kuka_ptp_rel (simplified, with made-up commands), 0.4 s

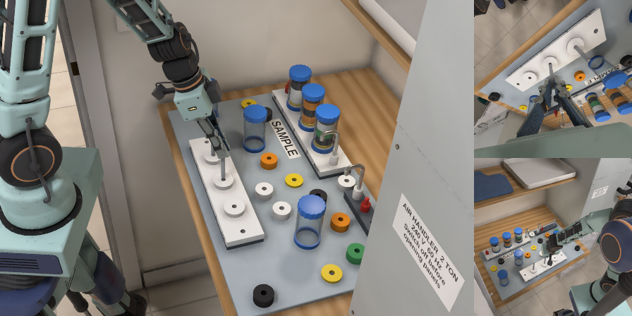R joints -39 12 8 136 -44 24 86, 349 238 152, 35 0 -94, 0 100 0, 9. Torso joints 423. Base. Camera 430 -692 989, -4 73 -68, 100 6 1

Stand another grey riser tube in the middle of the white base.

PTP_REL {A1 -0.21, A2 0.36, A3 -0.19, A4 0.01, A5 -0.49, A6 -0.23, A7 0.55}
GRIP(6.9)
